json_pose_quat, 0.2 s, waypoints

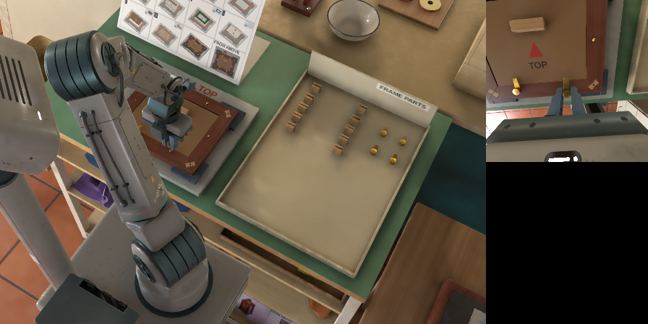R 362 208 82, 0 -1 -100, -1 -100 1, 14. Base. Camera -280 -302 1319, 47 23 -85, 49 -87 4
{"arm": {"position": [0.362, 0.208, 0.082], "rotation": [0.003, 1.000, -0.007, 0.002], "gripper": 0.014}, "base": [0.000, 0.000, 0.000]}

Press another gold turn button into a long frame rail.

{"arm": {"position": [0.361, 0.209, 0.071], "rotation": [0.001, 1.000, -0.008, 0.003], "gripper": 0.000}}
